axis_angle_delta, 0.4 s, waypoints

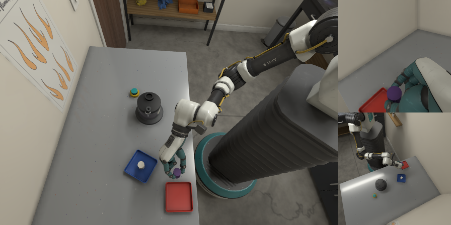R 518 -266 999, 24 67 -70, 94 -34 0, 11, tips 15 29 124, 15 65 125, 6 45 62, -10 43 56, -22 42 51. Base. Camera 638 -269 1605, -41 -26 -88, -66 75 9

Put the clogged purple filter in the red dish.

position: 3.0 4.8 -8.1; rotation: -0.81 0.16 -0.57 0.1; gripper: 0.0; thumb: 0.2 1.3 -0.4; index: 0.3 -1.3 -0.4; middle: 0.0 0.0 0.0; ring: 0.0 -0.1 0.0; little: 0.0 0.0 0.0
base: 0.0 0.0 0.0
